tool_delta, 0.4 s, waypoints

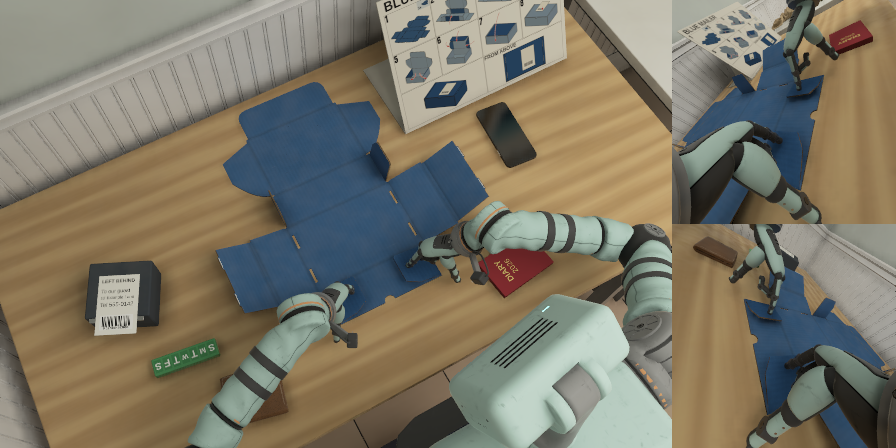R 165 1296 475, 2 98 -21, -92 10 37, 60, tips 13 -11 103, 15 87 105, 5 37 62. L -8 1295 388, 15 98 -15, -27 -10 -96, 61, tips 13 11 103, 15 -89 104, 5 -37 62. Base. Camera 1323, -2 91 41, 100 2 0

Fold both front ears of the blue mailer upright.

R492487474500500500501t500500500i497501499m500499500 L492513474500500500499t500500500i497500500m500501500 B500500500
